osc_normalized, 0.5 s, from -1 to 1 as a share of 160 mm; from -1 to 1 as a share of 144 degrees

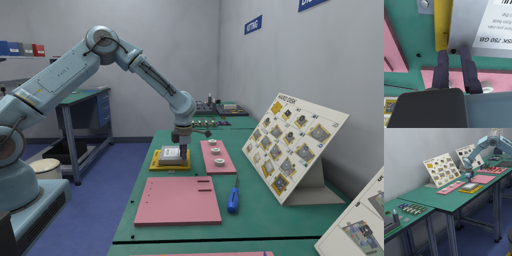R 284 -491 875, 0 0 -100, 96 29 0, 16. Base. Camera -508 -496 1219, 96 -3 -29, -3 -100 0

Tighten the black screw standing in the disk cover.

[0.037, -0.028, 0.011, -0.001, 0.000, 0.422, 0.56, 0.000, 0.000, 0.000]
